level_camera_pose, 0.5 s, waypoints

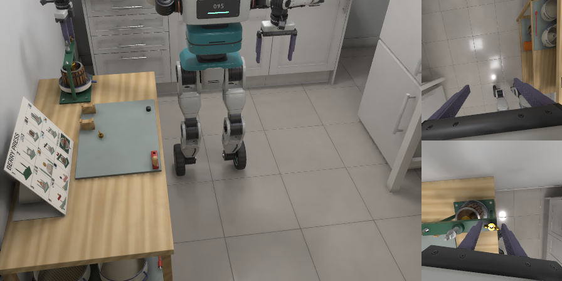R -675 1119 2025, 0 100 0, 7 0 100, 55. L 284 1019 1701, 0 100 0, -99 0 -16, 128. Base. Camera 1354, 1 66 75, 100 -1 0
R331780756500600500507500600055 L571755675500600500401500484128 B500500500

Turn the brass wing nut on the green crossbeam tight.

R331780756500600500427500568055
